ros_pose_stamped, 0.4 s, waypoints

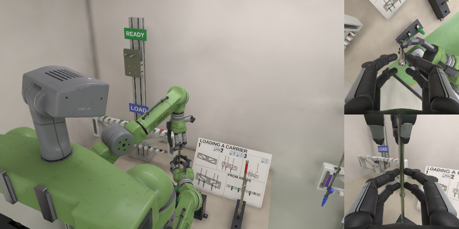R 604 -83 323, 85 53 1, 53 -85 1, 5, tips 18 -10 146, 18 12 146, -18 12 146, -18 -10 146. L 596 -69 410, 0 0 -100, -67 -75 0, 18, tips 18 18 147, 18 -17 146, -18 -17 146, -18 17 146. Base. Camera -274 -407 1056, 82 34 -46, 39 -92 2
right_pose: {position: {x: 0.6044, y: -0.0834, z: 0.3229}, orientation: {x: -0.677, y: -0.195, z: -0.683, w: 0.192}}
right_gripper: {position: 0.0053}
right_thumb: {thumb_x: 0.0178, thumb_y: -0.0096, thumb_z: 0.1462}
right_index: {index_x: 0.0184, index_y: 0.0116, index_z: 0.1464}
right_middle: {middle_x: -0.0184, middle_y: 0.0115, middle_z: 0.1461}
right_ring: {ring_x: -0.0184, ring_y: -0.0098, ring_z: 0.1459}
left_pose: {position: {x: 0.5964, y: -0.0691, z: 0.4097}, orientation: {x: -0.934, y: 0.357, z: 0.000, w: 0.002}}
left_gripper: {position: 0.0184}
left_thumb: {thumb_x: 0.0184, thumb_y: 0.0175, thumb_z: 0.1465}
left_index: {index_x: 0.0184, index_y: -0.0168, index_z: 0.1461}
left_middle: {middle_x: -0.0184, middle_y: -0.0168, middle_z: 0.1461}
left_ring: {ring_x: -0.0184, ring_y: 0.0173, ring_z: 0.1464}
base: {forward: 0.0000, left: 0.0000, turn_left: 0.000}

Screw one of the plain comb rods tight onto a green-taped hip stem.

right_pose: {position: {x: 0.6046, y: -0.0835, z: 0.3218}, orientation: {x: -0.678, y: -0.196, z: -0.682, w: 0.191}}
right_gripper: {position: 0.0000}
right_thumb: {thumb_x: 0.0174, thumb_y: 0.0034, thumb_z: 0.1402}
right_index: {index_x: 0.0194, index_y: -0.0093, index_z: 0.1364}
right_middle: {middle_x: -0.0174, middle_y: -0.0075, middle_z: 0.1371}
right_ring: {ring_x: -0.0174, ring_y: 0.0081, ring_z: 0.1370}
left_pose: {position: {x: 0.5954, y: -0.0698, z: 0.4112}, orientation: {x: -0.934, y: 0.357, z: 0.000, w: 0.002}}
left_gripper: {position: 0.0093}
left_thumb: {thumb_x: 0.0184, thumb_y: 0.0125, thumb_z: 0.1465}
left_index: {index_x: 0.0184, index_y: -0.0128, index_z: 0.1461}
left_middle: {middle_x: -0.0184, middle_y: -0.0128, middle_z: 0.1461}
left_ring: {ring_x: -0.0184, ring_y: 0.0123, ring_z: 0.1464}
